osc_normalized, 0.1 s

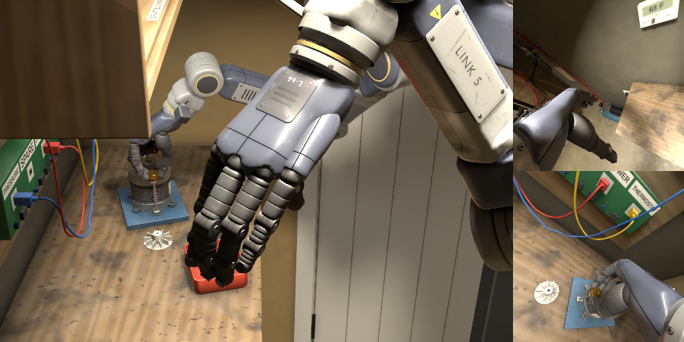R 452 -502 976, -1 0 -100, 85 -52 -1, 15, tips 16 31 124, 24 60 126, 7 62 126, -10 40 63, -21 40 57. L 626 279 1353, 4 -9 -100, -93 -36 -1, 96, tips 15 12 123, 21 -106 124, 4 -106 125, -13 -107 122, -28 -104 102. Base. Camera 851 721 1678, -40 -78 -48, -89 46 0

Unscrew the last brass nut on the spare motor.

[0.002, -0.001, 0.000, 0.005, 0.002, 0.312, 0.99, 0.000, 0.000, 0.000, 0.000, 0.000, 0.000, 0.000, 0.000, 0.000, 0.000, 0.000, 0.000, 0.000, 0.000, 0.000, 0.000, 0.000, 0.000, 0.000, 0.000, 0.000, -1.00, 0.000, 0.000, 0.000, 0.000, 0.000, 0.000, 0.000, 0.000, 0.000, 0.000, 0.000, 0.000, 0.000, 0.000, 0.000, 0.000, 0.000, 0.000]
